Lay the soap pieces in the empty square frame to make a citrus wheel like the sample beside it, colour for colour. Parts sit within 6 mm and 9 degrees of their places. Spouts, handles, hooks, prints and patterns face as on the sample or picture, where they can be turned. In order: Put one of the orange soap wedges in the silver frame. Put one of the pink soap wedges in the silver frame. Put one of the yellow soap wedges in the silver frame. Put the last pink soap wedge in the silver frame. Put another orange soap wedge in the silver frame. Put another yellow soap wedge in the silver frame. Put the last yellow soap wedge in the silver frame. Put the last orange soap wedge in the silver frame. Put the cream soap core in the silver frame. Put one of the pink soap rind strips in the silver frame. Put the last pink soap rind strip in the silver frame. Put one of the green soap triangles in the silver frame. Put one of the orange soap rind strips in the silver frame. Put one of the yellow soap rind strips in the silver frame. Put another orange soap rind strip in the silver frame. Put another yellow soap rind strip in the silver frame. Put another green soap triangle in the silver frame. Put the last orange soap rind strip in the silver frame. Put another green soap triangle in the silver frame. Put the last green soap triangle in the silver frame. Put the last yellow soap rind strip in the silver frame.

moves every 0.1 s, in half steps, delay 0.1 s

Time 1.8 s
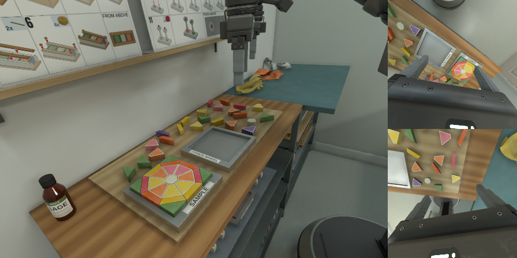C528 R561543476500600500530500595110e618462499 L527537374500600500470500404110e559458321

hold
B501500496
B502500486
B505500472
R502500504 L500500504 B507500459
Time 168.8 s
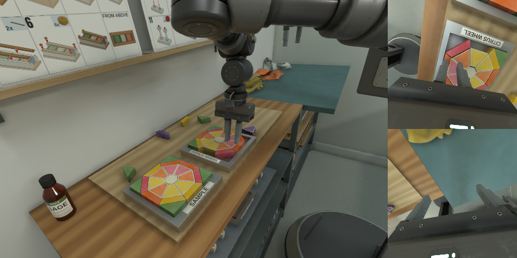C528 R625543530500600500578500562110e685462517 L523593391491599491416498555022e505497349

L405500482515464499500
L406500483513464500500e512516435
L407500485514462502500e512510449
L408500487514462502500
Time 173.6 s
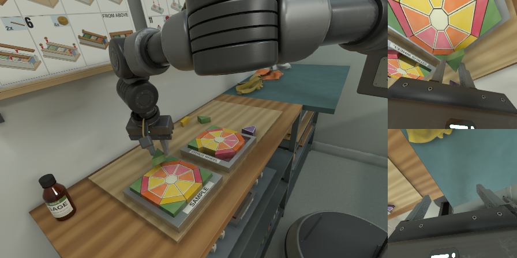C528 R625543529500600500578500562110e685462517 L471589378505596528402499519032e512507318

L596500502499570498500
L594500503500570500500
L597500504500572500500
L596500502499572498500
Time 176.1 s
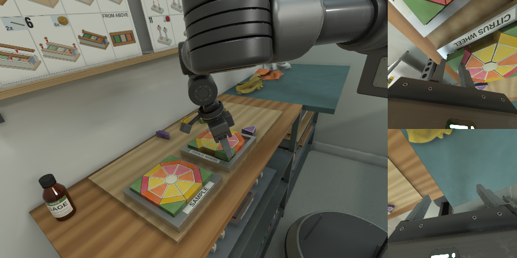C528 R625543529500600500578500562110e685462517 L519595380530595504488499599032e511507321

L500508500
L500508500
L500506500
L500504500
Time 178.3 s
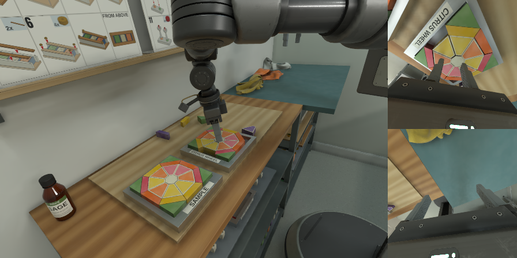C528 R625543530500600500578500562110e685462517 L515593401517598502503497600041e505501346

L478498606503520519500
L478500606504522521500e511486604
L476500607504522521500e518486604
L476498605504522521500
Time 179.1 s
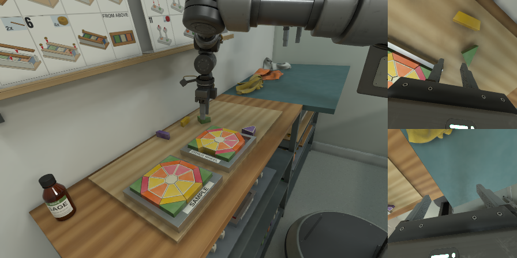C528 R625543530500600500578500562110e685462517 L505593445491600505534498594041e510498389

L492510533502508508500
L496508513
hold
hold
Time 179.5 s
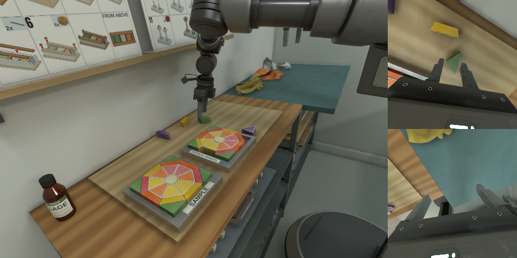C528 R625543530500600500578500562110e685462517 L503596456484598507542500591041e513500397

hold
hold
L500512500
L500524500
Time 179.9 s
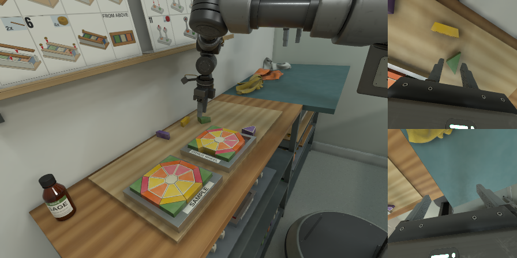C528 R625543529500600500578500562110e685462517 L503596456484598507541500591041e513500396

L500524500
L500516500
L500508500
L500504500
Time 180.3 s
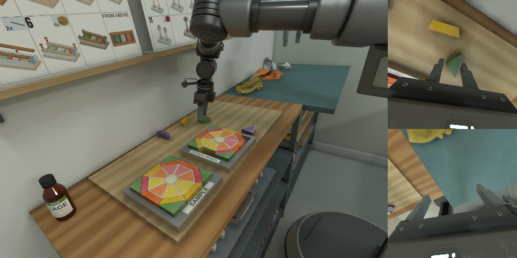C528 R625543529500600500578500562110e685462517 L502600456484598507541500591041e513503397

hold
hold
L499498498500500500489
hold
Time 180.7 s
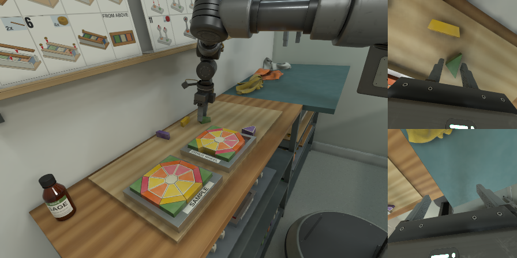C528 R625543529500600500578500562110e685462517 L502601456484598507541500591041e513503397

L502500499
hold
hold
L500500500
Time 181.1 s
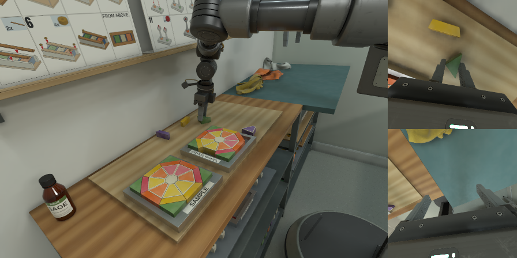C528 R625543529500600500578500562110e685462517 L503601456484598507541500591032e513503397

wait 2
L500490500
L500476500
L500460500
L503452496500496500500e503466496
L512454485500482500500e501464488
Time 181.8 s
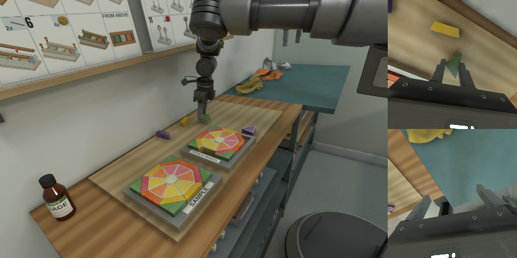C528 R625543530500600500578500562110e685462517 L502596456484598507541500591032e513500396

L525466469500464500500
L533484456500446500500
L541494445499432498500
L545500439499426498500e496492488
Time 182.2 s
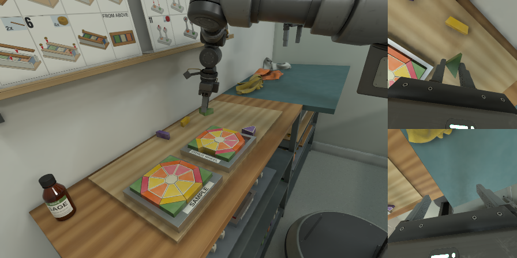C528 R625543529500600500578500562110e685462517 L507589450482598504519500598032e513495393

L547500438500426500500e500482491
L547500438500426500500e503474492
L547500438499426498500e503478492
L545500439499426498500
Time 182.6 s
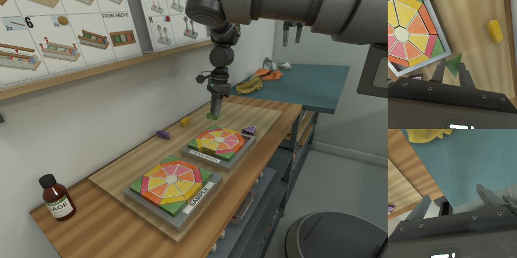C528 R625543529500600500578500562110e685462517 L517589438483598495466499594032e512492390

L545500439499426498500e497492486
L545500439499424498500e499484485
L547500439499424498500e496488479
L548500437499424498500
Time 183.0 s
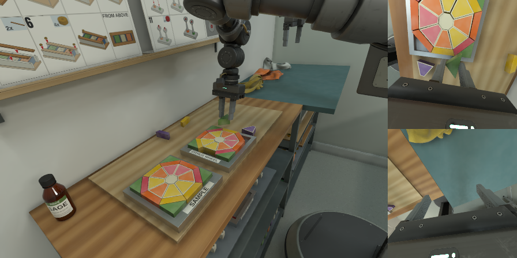C528 R625543529500600500578500562110e685462517 L526589425489599487423499563032e512489387

L546500440500426500500
L542500442500430500500
L538502447499438498500
L531504459499450498500
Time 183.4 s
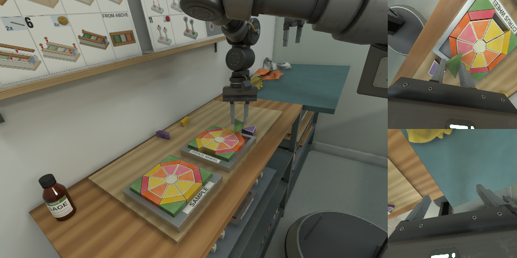C528 R625543529500600500578500562110e685462517 L536589412497599484401499515032e509491380

L521508476497466499500
L510510488498484501500
L503510496500496500500
L500506500
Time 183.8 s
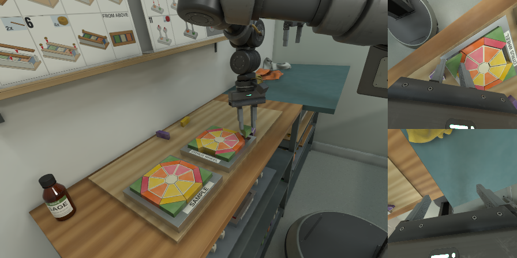C528 R625543529500600500578500562110e685462517 L540591406502598483401500489032e508493376

L500504500
hold
hold
hold
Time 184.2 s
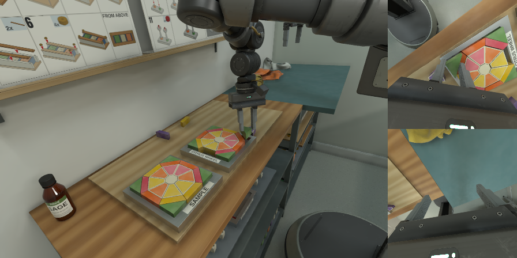C528 R625543529500600500578500562110e685462517 L541592406502598483401500489032e508494376

L500502500
L502506499502500504500
L501508497
L501510497
L500508500500498500500
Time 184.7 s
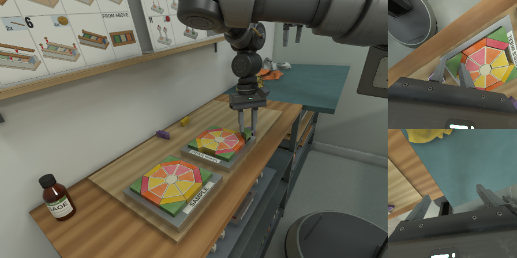C528 R625543529500600500578500562110e685462517 L541593406500599484401498489032e508495376

L498508501
L497506499
L497504499
L499506498e503498505
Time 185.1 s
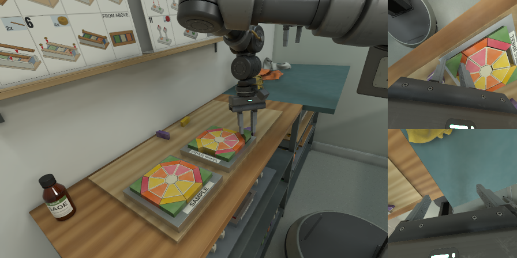C528 R625543529500600500578500562110e685462517 L540595406500599483401498488032e507496376

L500508500
L500508500
L500508500
L500506500
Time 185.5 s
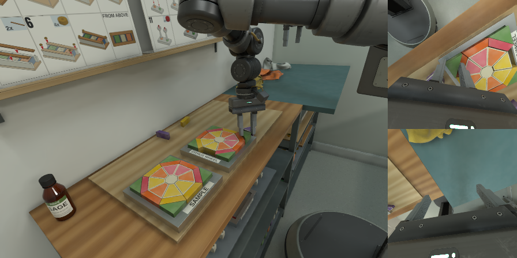C528 R625543530500600500578500562110e685462517 L540596406500599483401498488032e507496377

L500506500
L500504500
hold
hold
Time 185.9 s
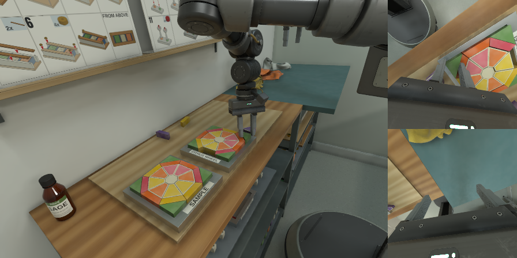C528 R625543529500600500578500562110e685462517 L540597406500599483401498488032e507497377

L500500500500500500505
hold
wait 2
L502498499
L502492499
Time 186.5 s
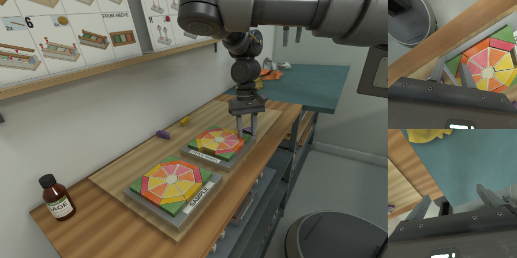C528 R625543529500600500578500562110e685462517 L540597406500599483401498488037e507497377

L497484504501498502500
L477476521507490505500
L454474542514478511537
L430482561521466514500
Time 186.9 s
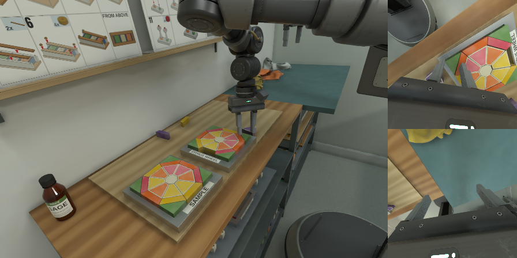C528 R625543529500600500578500562110e685462517 L538594408499599485401497485037e507495376

L417494575527460517500
L410500583530456518500e497502490
L406500585531456520500
L406500585529456521500
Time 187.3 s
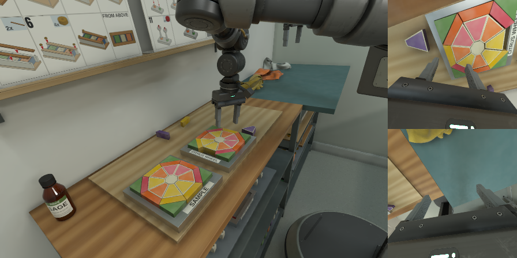C528 R625543529500600500578500562110e685462517 L522592422490599501410491458071e507495373

L408500584529456521500
L409500585531454520500
L409500585531456520500
L414508581528458519500
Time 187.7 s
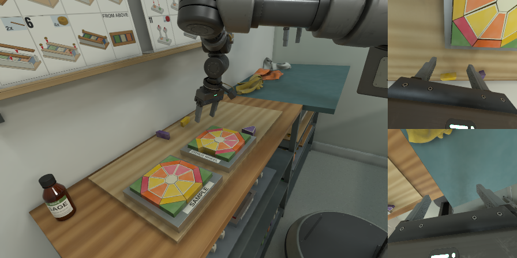C528 R625543529500600500578500562110e685462517 L503592439473595515429491430074e507498377

L422514572527462517500
L443514554521472514500
L462512535514482511500e503534519
L481508519507490505500e500532509
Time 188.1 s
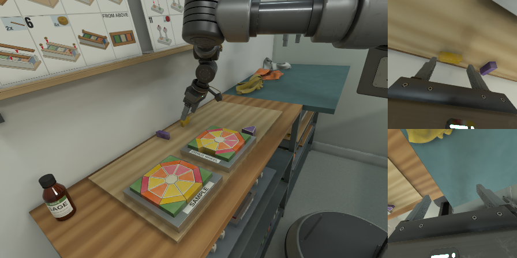C528 R625543530500600500578500562110e685462517 L486594454457588522451498413074e508505385

L494506505e498522501
hold
L502502499
hold
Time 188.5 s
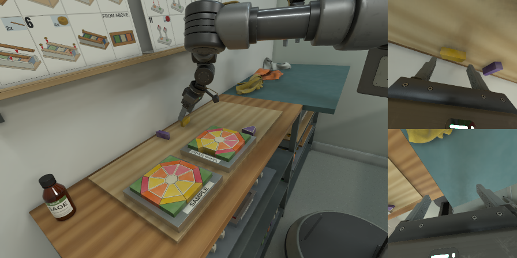C528 R625543529500600500578500562110e685462517 L484596456454586523456500410074e508509385

hold
L500512500
L501522502500502500500
L503524501
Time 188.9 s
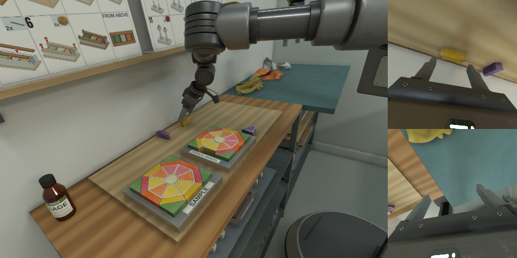C528 R625543529500600500578500562110e685462517 L484597456454586523455500410074e508510385

L502516499
L500508500
L500502500
hold
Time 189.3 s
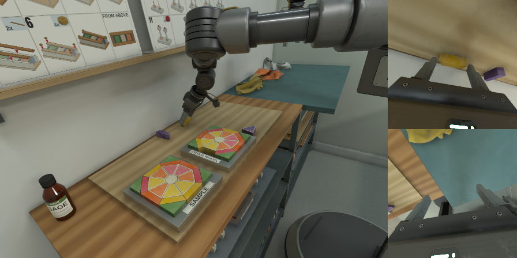C528 R625543530500600500578500562110e685462517 L484600456454586523455500411074e508513386

L500500500500500500489
hold
hold
hold
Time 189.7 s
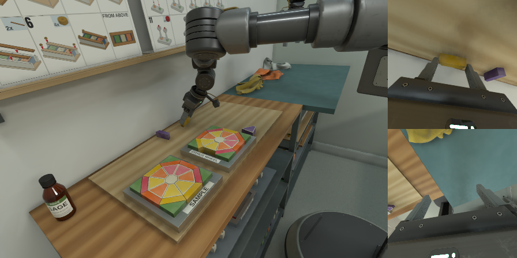C528 R625543529500600500578500562110e685462517 L484601456454586523455500411065e508513386

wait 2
L502490499
L502476499
L500460500
L500452496500502500500
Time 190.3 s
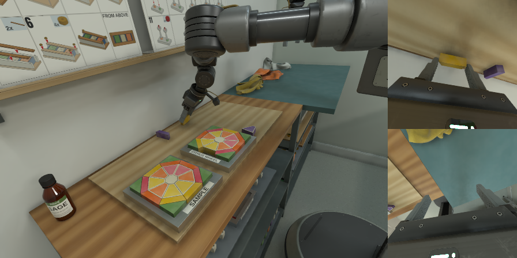C528 R625543529500600500578500562110e685462517 L484597456454586523455500411065e508511385

L506456477500516500500
L514468452500536500500
L518482425500554500500e477486368
L521494410500564500500e485494345
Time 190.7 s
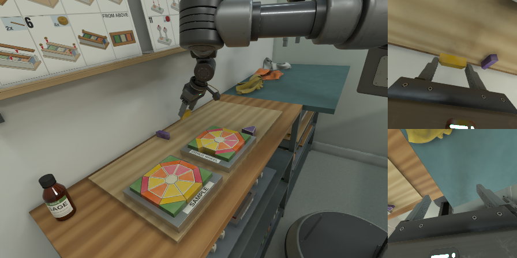C528 R625543530500600500578500562110e685462517 L486589450459586531440500420065e506507375

L526500403502570499500
L528500407502572499500
L527500405500574500500
L527500405500574500500
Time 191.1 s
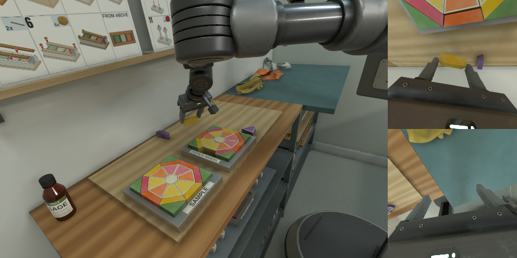C528 R625543529500600500578500562110e685463517 L491589430479586547409500459065e505508343

L527500405500572500500e531508394
L525500406499570498500e528502416
L525502404499572498500
L526502407500570500500
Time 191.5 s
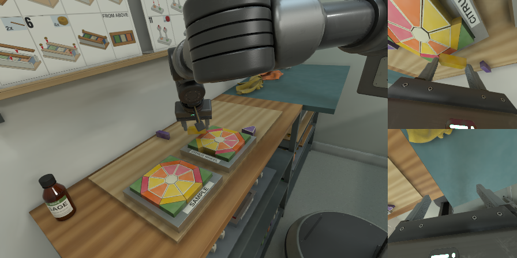C528 R625543529500600500578500562110e685462517 L496589412502586551400500504065e511510320

L524502411500566500500
L521500419499560498500
L517504437499548498500
L511508460498532501500
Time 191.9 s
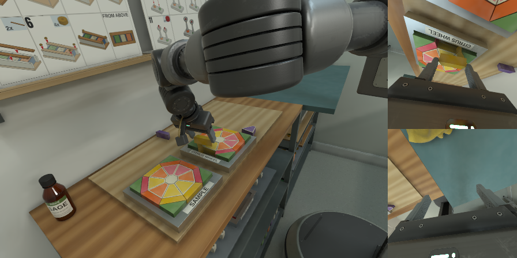C528 R625543529500600500578500562110e685462517 L502589394526585545413500550065e515511311

L505512479498516501500
L501512493
hold
L500504500
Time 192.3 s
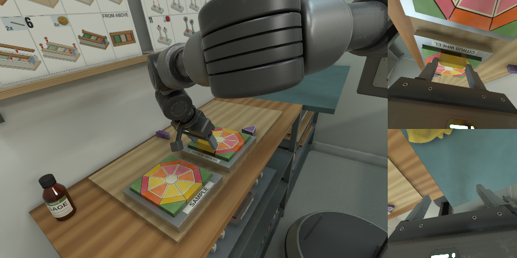C528 R625543529500600500578500562110e685462517 L503591388532586541422500562065e515512311

hold
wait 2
L501502502
L501506502502500499500
L500510500504498498500
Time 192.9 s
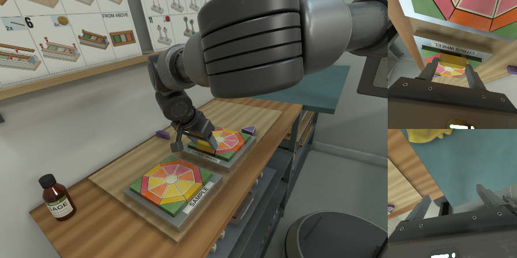C528 R625543529500600500578500562110e685462517 L503592388532586541421500562065e515512311

L500510500
L502508499
L504506503
L505506504
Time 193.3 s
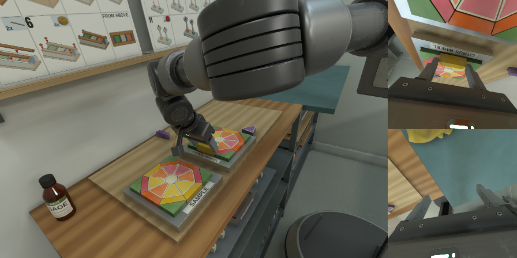C528 R625543529500600500578500562110e685462517 L503594389532585542421499561065e515512311

L505506506
L505506504
L503508501
L502508499
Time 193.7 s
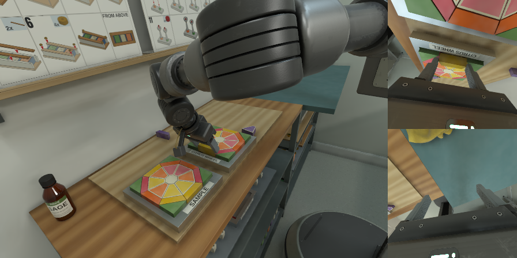C528 R625543529500600500578500562110e685462517 L504595389532585542421499561065e515512312

L500504500
hold
L500500500
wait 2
L500500500
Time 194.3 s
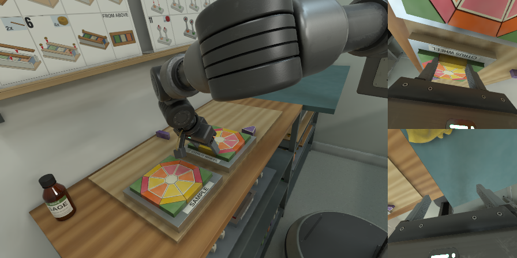C528 R625543529500600500578500562110e685462517 L504596390532585542421499561065e515513312

hold
hold
L500500500500500500505
hold
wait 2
